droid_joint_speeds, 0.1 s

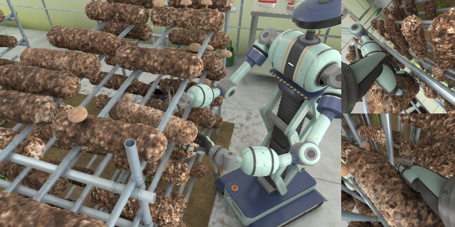R joints 48 -1 -13 67 2 -40 171, 844 -118 1135, 90 31 32, 38 -16 -91, 0, tips 56 103 75, 23 107 124, 5 99 126, -12 94 121. L joints 54 25 -45 64 -55 53 -5, 722 52 1088, 76 -64 8, 59 74 32, 53, tips 16 -12 124, 21 -80 125, 4 -80 125, -13 -82 121. Torso joints 493. Camera 1103 816 2036, -28 -69 -67, -90 43 -6

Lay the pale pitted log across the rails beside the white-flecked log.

[-0.27, -0.02, 0.15, 0.50, -0.34, -0.29, 0.15, 1.00, 0.000, 0.000, 0.000, 0.000, 0.000, 0.000, 0.000, 0.000, 0.000, 0.000, 0.000, 0.000, 0.11, -0.15, -0.02, -0.24, 0.08, 0.35, -0.14, 0.47, 0.000, 0.000, 0.000, 0.000, 0.000, 0.000, 0.000, 0.000, 0.000, 0.000, 0.000, 0.000, 0.000]
